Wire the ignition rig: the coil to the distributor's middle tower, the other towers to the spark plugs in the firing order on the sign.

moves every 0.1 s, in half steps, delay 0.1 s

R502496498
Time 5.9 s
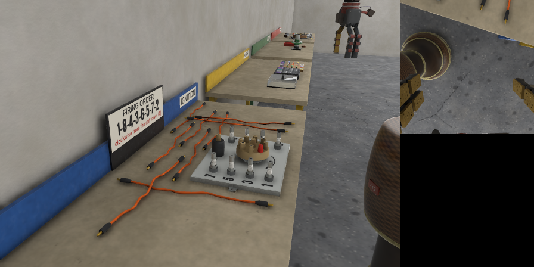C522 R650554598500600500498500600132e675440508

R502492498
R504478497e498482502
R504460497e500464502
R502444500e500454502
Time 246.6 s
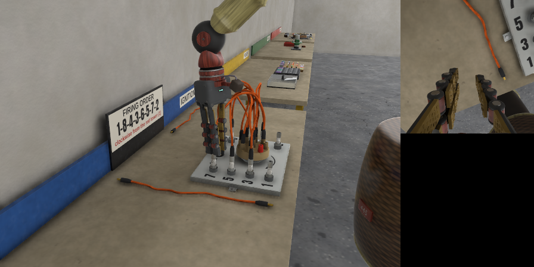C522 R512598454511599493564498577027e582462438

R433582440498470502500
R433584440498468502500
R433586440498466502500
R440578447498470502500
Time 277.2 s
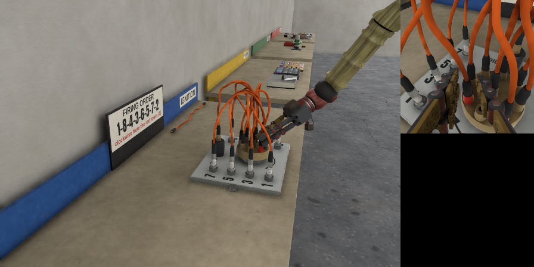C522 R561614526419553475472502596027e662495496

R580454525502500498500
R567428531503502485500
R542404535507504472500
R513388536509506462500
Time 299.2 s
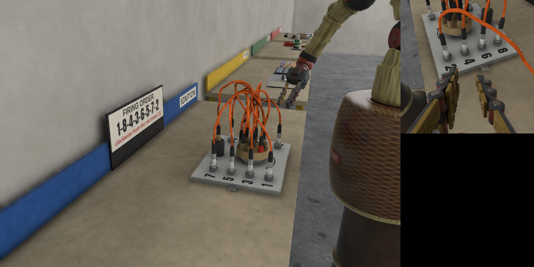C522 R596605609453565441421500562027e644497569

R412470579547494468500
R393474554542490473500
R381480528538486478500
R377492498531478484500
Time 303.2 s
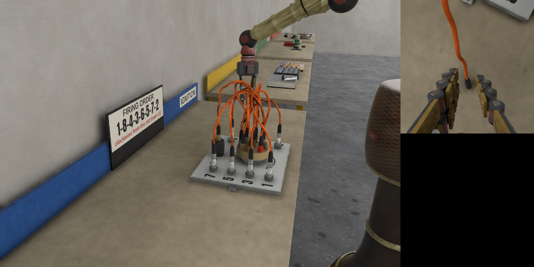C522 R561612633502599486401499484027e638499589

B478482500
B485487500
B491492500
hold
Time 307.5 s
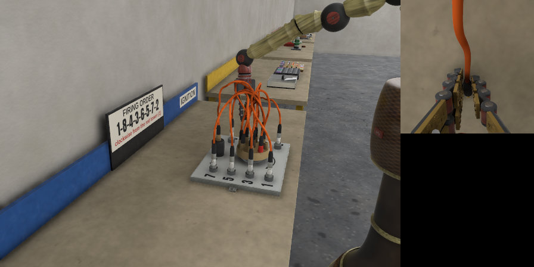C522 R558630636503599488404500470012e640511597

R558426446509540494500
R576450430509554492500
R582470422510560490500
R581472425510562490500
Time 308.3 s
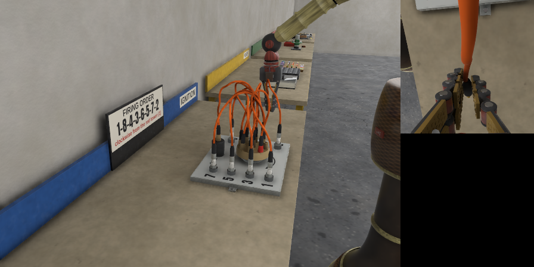C522 R585613611507600498409507540012e659483579

R569476417511562494500
R561478408509564496500
R549482400510564498500
R538488395510562500500
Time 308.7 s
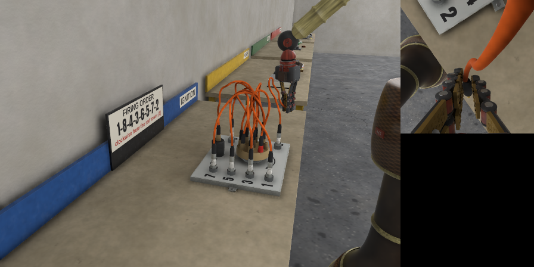C522 R599609594510600502435505576012e670474568

R523492389511562504500
R512494385511562506500
R500498380510562508500
R494502379511560512500
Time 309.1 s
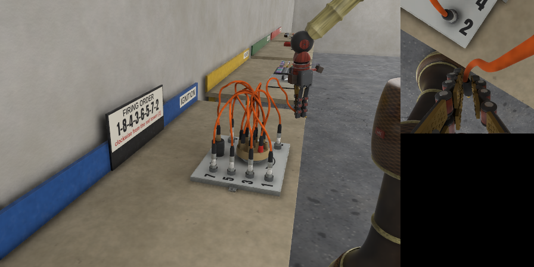C522 R604607571509599507475496597012e676469558

R488500380513560516500
R484498381512558520500
R478494388514552530500
R474490399516548538500
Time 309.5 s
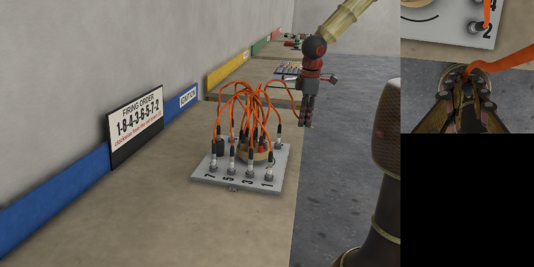C522 R601608546503599515519485597012e677470547

R471486416517540544500
R468484431518530547500
R465482446519522553500
R462482454522518557500
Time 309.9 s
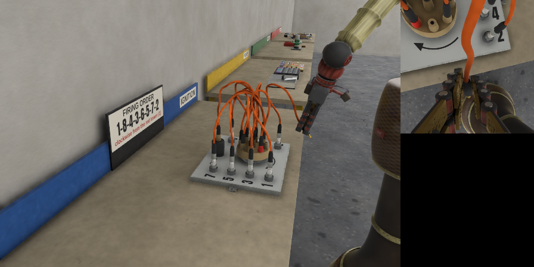C522 R594606528480593530550483585012e682473537

R460482461524516556500
R453484469524514556500
R433494493521510553500
R416510521519508545500
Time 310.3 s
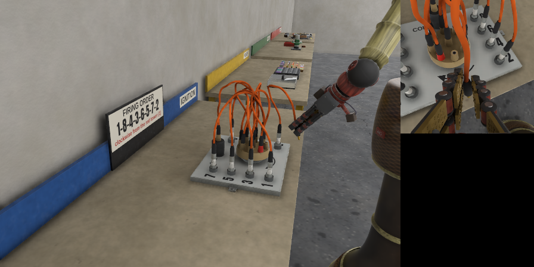C522 R585603519452573549565492576012e681479527

R418520547512506528500
R432522556505502513500
R453516552
R471510540
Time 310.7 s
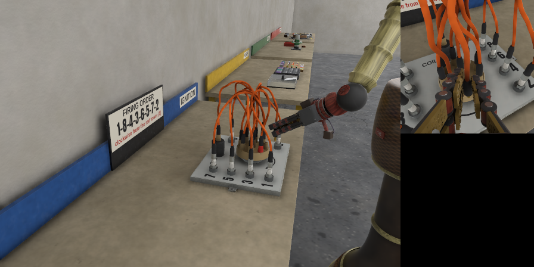C522 R569606525441556557569500572012e672491523

R486504523
R496500511
hold
hold
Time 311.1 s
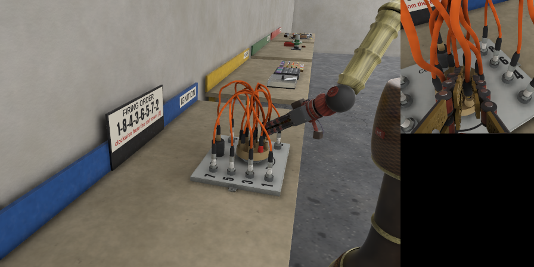C522 R565608530440556557569500572012e670493525

hold
hold
R502496508
R502496508
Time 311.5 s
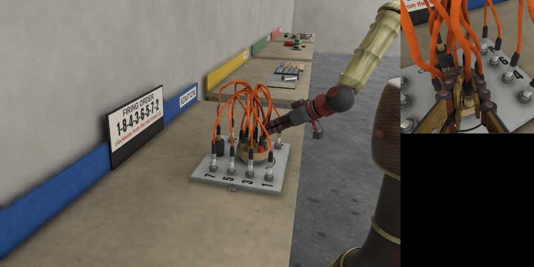C522 R565608530440556557569500572012e669493525

hold
hold
R501504504499500504500e493508493
R501510504499500506500e488510492
R503512504499498504500
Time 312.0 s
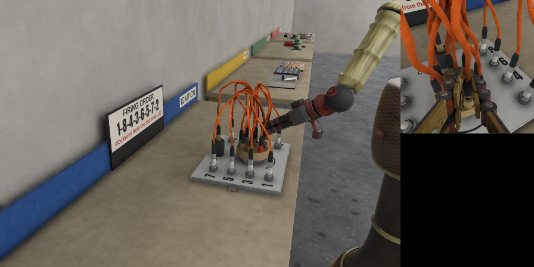C522 R564609531440556557569501572012e669493525

R502508502
R502510502
R503510504
R501508504
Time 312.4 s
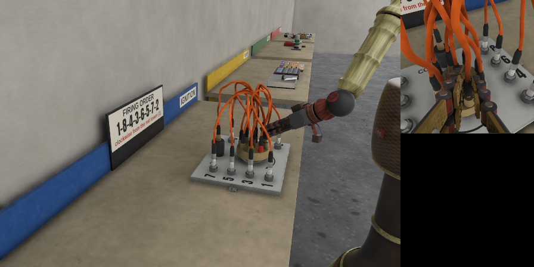C522 R565611531438555556569503573012e668495524

hold
hold
hold
R501512504
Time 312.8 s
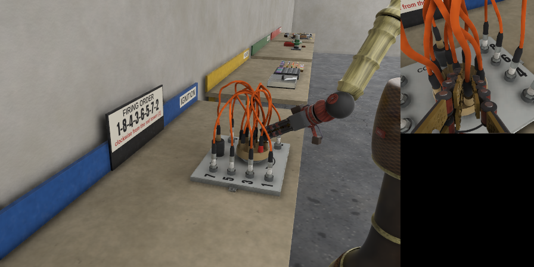C522 R564612531438555556569502573012e668496524

R501522506498500500500
R501522506
R501522506
R499520506
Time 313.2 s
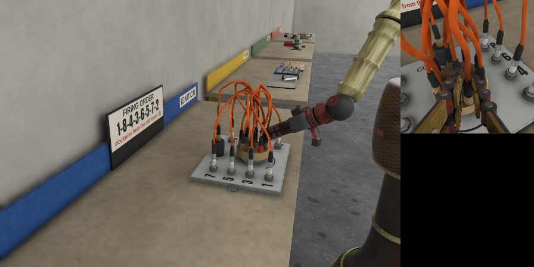C522 R564614531438554556569503573012e667497524

R499520506
hold
R501518506
R501508504
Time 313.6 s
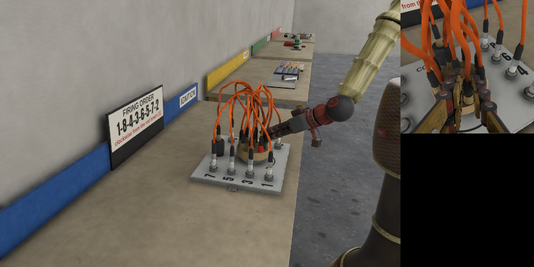C522 R564614531438554557569503573012e666498523

R501496504498500498500
R503494504
hold
hold
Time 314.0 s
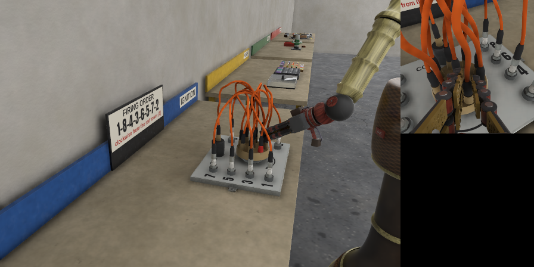C522 R564614531438555556569503572013e667497524

R503494504500500500514
hold
hold
hold
hold
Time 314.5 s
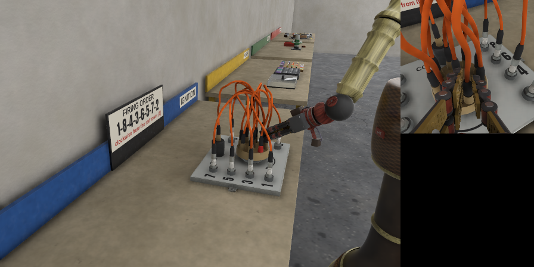C522 R564614531438555556569503572015e668497524

hold
hold
hold
hold
hold
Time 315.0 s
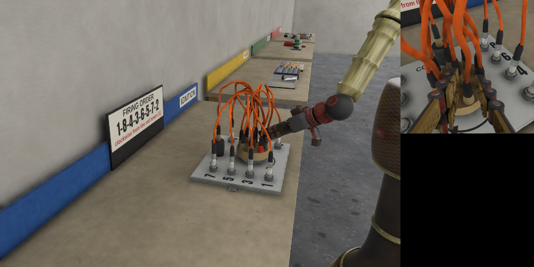C522 R564614531438555556569503572027e668497524

R502496502
hold
R502498500
hold
R502496502
R504494501
R516488491
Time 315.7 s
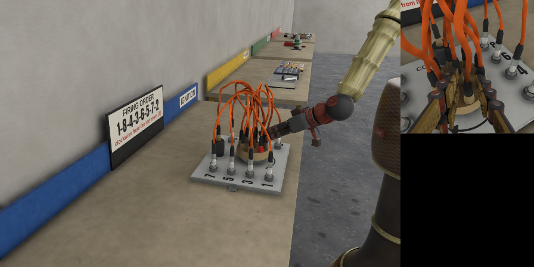C522 R565614531438555557569503572027e667497524

R532482475
R547472458
R557462450498500498500
R555446450492498489500
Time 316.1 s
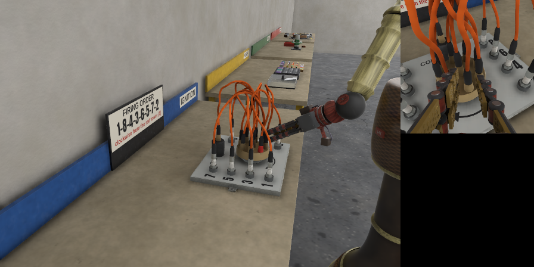C522 R573610522438555556569503573027e673492521

R547428458485498478500
R542416465477500468500
R543414471470504461500
R537420472470504463500
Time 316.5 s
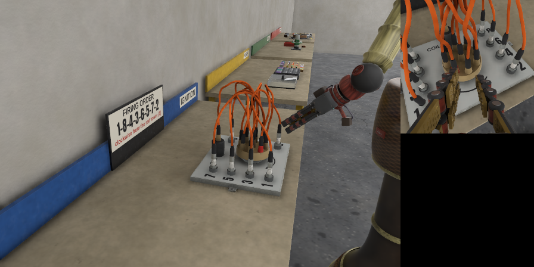C522 R581597515447570548568501573027e679478524

R529432472474502471500
R518450480481502477500
R511462485487502484500
R505478495492502491500
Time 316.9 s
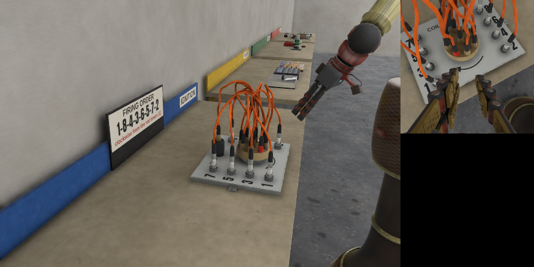C522 R587584510463586535569500572027e683462529

hold
R503496504500500498500
hold
hold
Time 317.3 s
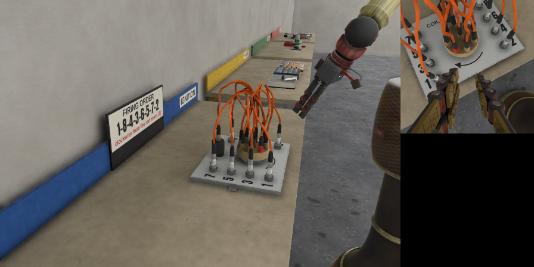C522 R587583509465588533569500572027e683460530

R502496502500500500540
R502496502500500500540
R502496502500500500540
R503496504500500500540
R503496504500500502540
R503496504498500502540
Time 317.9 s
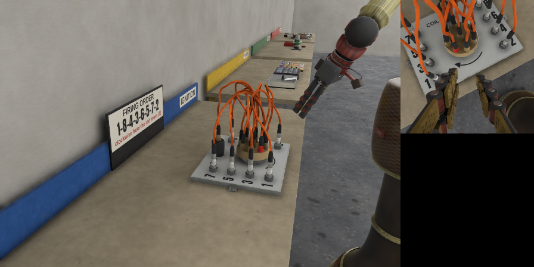C522 R587583509465588534569500572036e683460530

R502498502498500500540
R500496502500500500540
R500496502500500500540
R502496502500500500540
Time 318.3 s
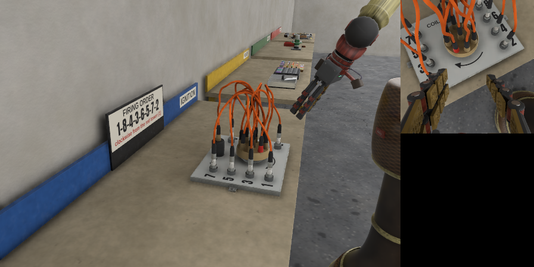C522 R587583509465588533569500572066e683460530

R505496503500500500540
R505498503500500500540
R503498504500500500540
R500496502500500500535
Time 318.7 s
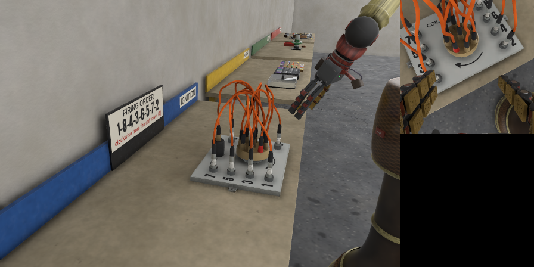C522 R587583509465588533569500572102e683460530

R500496502
hold
hold
hold
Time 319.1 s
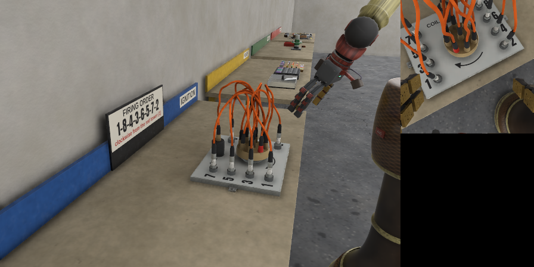C522 R587583509465588533569500572132e683460530

hold
hold
hold
hold
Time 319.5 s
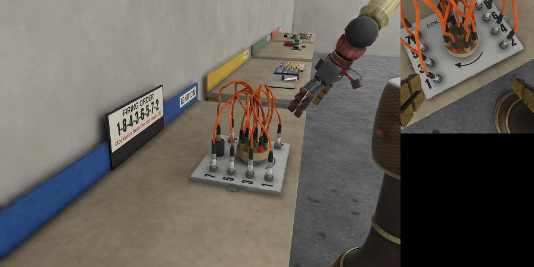C522 R587583509465588533569500572132e683460530

hold
hold
hold
hold
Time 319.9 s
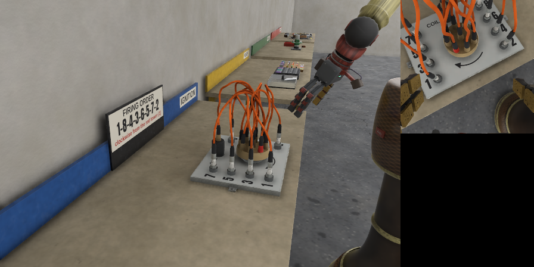C522 R587583509465588533569500572132e683460530

done
